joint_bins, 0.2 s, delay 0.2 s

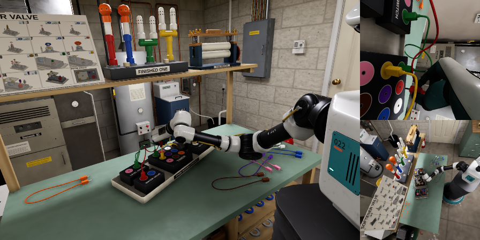R joints 20 45 96 11 -70 -15, 514 -585 105, 4 -68 -73, 100 7 -1, 2, tips 16 35 124, 16 58 125, 7 45 63, -10 43 56, -22 42 51. Torso joints 326. Base. Camera 427 356 547, -2 -95 -32, -100 4 -6

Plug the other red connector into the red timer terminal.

123 125 126 119 138 132 0 128 128 128 128 128 128 128 128 128 128 128 128 128 128 128 128 128 128 128
